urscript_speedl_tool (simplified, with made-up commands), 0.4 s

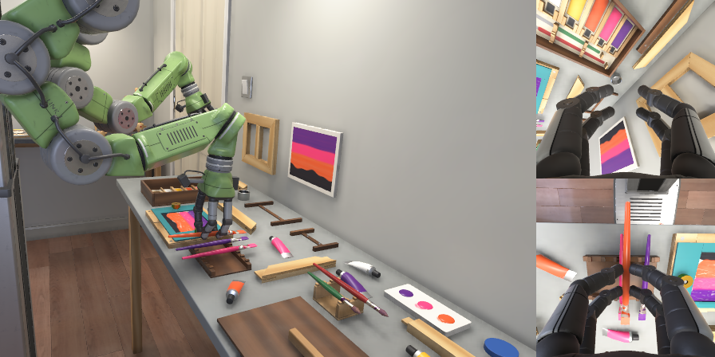R -112 347 831, -9 99 -5, -52 -1 85, 5, tips 18 -9 146, 18 12 145, -18 11 146, -18 -11 145. L -190 190 1360, 46 88 8, 37 -27 89, 33, tips 19 24 146, 18 -25 146, -18 -24 147, -18 24 146. Base. Camera 419, 2 25 97, 100 -7 0

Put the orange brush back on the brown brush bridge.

right: speedl(in_tool([-0.061, -0.073, 0.005, 0.00, -0.12, 0.00]), a=5)
right: rq_move(255)
right: set_thumb([0.000, 0.000, 0.000])
right: set_index([0.000, 0.000, 0.000])
right: set_middle([0.000, 0.000, 0.000])
right: set_ring([0.000, 0.000, 0.000])
left: speedl(in_tool([0.000, 0.000, 0.000, 0.00, 0.00, 0.00]), a=5)
left: rq_move(187)
left: set_thumb([0.000, 0.000, 0.000])
left: set_index([0.000, 0.000, 0.000])
left: set_middle([0.000, 0.000, 0.000])
left: set_ring([0.000, 0.000, 0.000])
set_base([0.000, 0.000, 0.000])
